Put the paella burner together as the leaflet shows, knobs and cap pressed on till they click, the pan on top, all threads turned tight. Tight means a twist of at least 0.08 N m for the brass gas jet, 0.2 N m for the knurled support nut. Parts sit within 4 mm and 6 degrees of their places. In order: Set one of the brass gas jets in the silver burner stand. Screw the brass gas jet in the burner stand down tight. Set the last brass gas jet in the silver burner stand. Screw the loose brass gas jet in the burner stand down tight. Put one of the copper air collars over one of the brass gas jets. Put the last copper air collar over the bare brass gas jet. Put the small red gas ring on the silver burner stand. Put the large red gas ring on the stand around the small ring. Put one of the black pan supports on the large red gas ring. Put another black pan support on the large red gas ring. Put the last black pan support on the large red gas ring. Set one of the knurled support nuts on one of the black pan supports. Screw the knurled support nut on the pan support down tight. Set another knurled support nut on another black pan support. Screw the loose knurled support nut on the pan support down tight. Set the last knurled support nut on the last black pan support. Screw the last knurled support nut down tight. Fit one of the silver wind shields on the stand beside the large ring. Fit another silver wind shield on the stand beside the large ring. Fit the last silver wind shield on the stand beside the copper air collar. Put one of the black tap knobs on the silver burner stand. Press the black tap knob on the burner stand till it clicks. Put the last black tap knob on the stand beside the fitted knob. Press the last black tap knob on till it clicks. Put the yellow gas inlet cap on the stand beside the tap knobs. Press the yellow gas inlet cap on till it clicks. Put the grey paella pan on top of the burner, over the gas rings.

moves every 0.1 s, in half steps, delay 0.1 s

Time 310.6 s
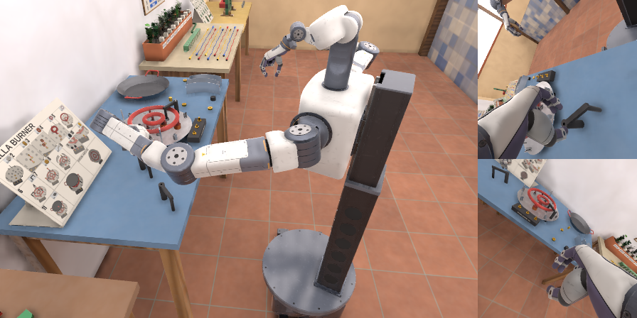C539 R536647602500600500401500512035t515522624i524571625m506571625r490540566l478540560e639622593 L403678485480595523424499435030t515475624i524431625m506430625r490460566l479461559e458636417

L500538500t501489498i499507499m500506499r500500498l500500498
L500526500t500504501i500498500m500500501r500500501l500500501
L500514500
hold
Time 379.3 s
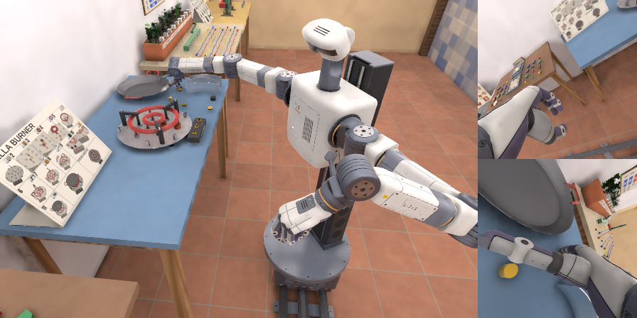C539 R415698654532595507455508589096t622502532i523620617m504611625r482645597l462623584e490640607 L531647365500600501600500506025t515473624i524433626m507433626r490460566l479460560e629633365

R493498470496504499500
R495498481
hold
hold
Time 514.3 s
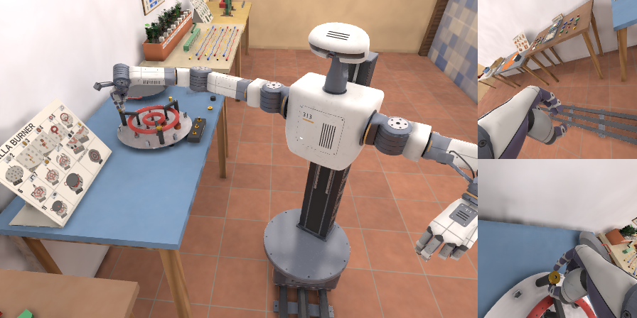C539 R359674564501600500436501577013t503526625i527566626m507543571r490540563l479539556e457635560 L608647355499600501583500556025t515473624i524433626m507433626r490460566l479460560e693633406

Rt497509499i502492499
Rt505510499i496491498
Rt508510499i494490498
Rt509506500i496494498
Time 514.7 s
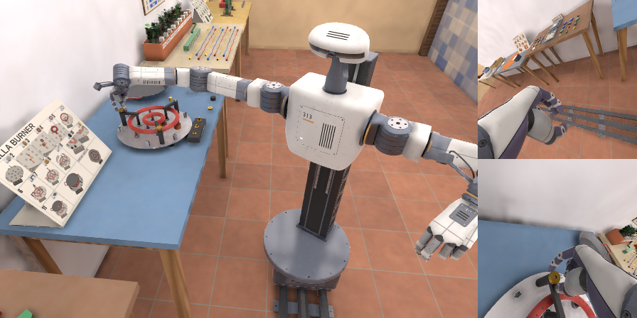C539 R359674564501600500436501577000t501535624i528558625m507543571r490540563l479539556e457635560 L608647355499600501583500556025t515473624i524433626m507433626r490460566l479460560e693633406

Ri496494498
Rt509505499i495495498
Rt510504499i494495498
Rt512505498i494495497
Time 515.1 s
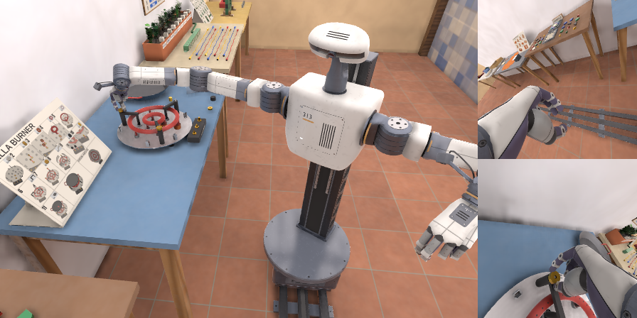C539 R359673564501600500436501577005t504532625i524561626m507543571r490540563l479539556e457635560 L608647355499600501583500556025t515473624i524433626m507433626r490460566l479460560e693633406

Rt512506498i494494497
Rt512507497i494493497
Ri495492498
Rt508510497
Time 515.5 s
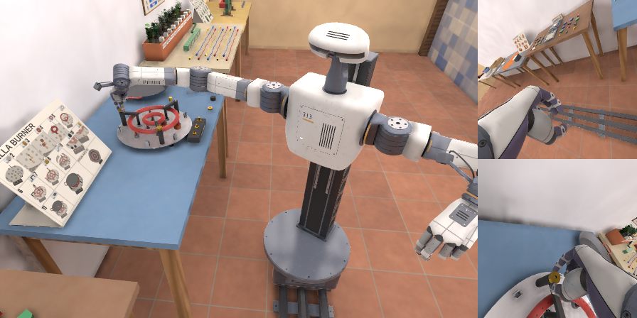C539 R359674564501600500436501577010t514529624i516564625m507543571r490540563l479539556e457635560 L608647355499600501583500556025t515473624i524433626m507433626r490460566l479460560e693633406

Rt504499500i498502500
Rt502496500i498505500
Rt501495500i499505500
Rt495496500i503503500
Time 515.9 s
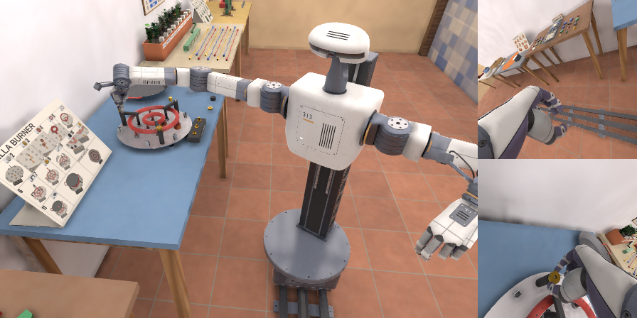C539 R359674564501600500436501577016t516525624i515569626m507543571r490540563l479539556e457635560 L608647355499600501583500556025t515473624i524433626m507433626r490460566l479460560e693633406

Rt488500500i510500500
Rt484505500i515495500
Rt486508500i514493500
Rt494509500i506492499
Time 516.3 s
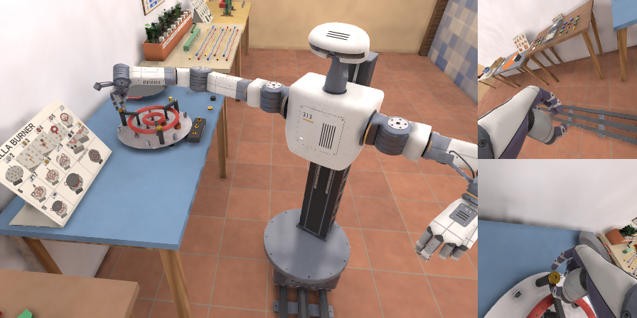C539 R359674564501600500436501577011t501528625i530565626m507543571r490540563l479539556e457635560 L608647355499600501583500556025t515473624i524433626m507433626r490460566l479460560e693633406

Rt502510500i498491499
Rt508511499i494489497
Rt510507500i495492498
Ri496494498
